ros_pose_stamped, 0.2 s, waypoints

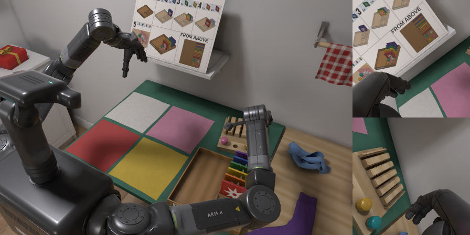R 670 -356 169, 20 -39 -90, 89 45 0, 45, tips 15 17 125, 23 77 126, 6 77 125, -10 40 66, -22 39 59. L 514 116 423, 0 0 -100, -100 0 0, 96, tips 15 12 123, 21 -106 124, 4 -106 125, -13 -107 122, -28 -104 102. Base. Camera -153 -475 956, 63 40 -67, 51 -86 -3
right_pose: {position: {x: 0.6704, y: -0.3558, z: 0.1693}, orientation: {x: 0.512, y: 0.830, z: -0.115, w: 0.190}}
right_gripper: {position: 0.0450}
right_thumb: {thumb_x: 0.0147, thumb_y: 0.0166, thumb_z: 0.1251}
right_index: {index_x: 0.0233, index_y: 0.0766, index_z: 0.1258}
right_middle: {middle_x: 0.0061, middle_y: 0.0767, middle_z: 0.1255}
right_ring: {ring_x: -0.0097, ring_y: 0.0402, ring_z: 0.0658}
right_little: {little_x: -0.0217, little_y: 0.0391, little_z: 0.0591}
left_pose: {position: {x: 0.5139, y: 0.1160, z: 0.4226}, orientation: {x: -0.707, y: 0.707, z: 0.002, w: 0.001}}
left_gripper: {position: 0.0960}
left_thumb: {thumb_x: 0.0151, thumb_y: 0.0120, thumb_z: 0.1231}
left_index: {index_x: 0.0211, index_y: -0.1057, index_z: 0.1242}
left_middle: {middle_x: 0.0040, middle_y: -0.1062, middle_z: 0.1253}
left_ring: {ring_x: -0.0125, ring_y: -0.1069, ring_z: 0.1215}
left_little: {little_x: -0.0281, little_y: -0.1044, little_z: 0.1022}
base: {forward: 0.0000, left: 0.0000, turn_left: 0.000}

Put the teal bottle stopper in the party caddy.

right_pose: {position: {x: 0.6881, y: -0.3555, z: 0.1482}, orientation: {x: 0.542, y: 0.809, z: -0.128, w: 0.189}}
right_gripper: {position: 0.0453}
right_thumb: {thumb_x: 0.0148, thumb_y: 0.0171, thumb_z: 0.1251}
right_index: {index_x: 0.0233, index_y: 0.0767, index_z: 0.1258}
right_little: {little_x: -0.0214, little_y: 0.0390, little_z: 0.0589}
left_pose: {position: {x: 0.5139, y: 0.1161, z: 0.4226}, orientation: {x: -0.707, y: 0.707, z: 0.001, w: 0.001}}
base: {forward: 0.0001, left: 0.0000, turn_left: 0.000}
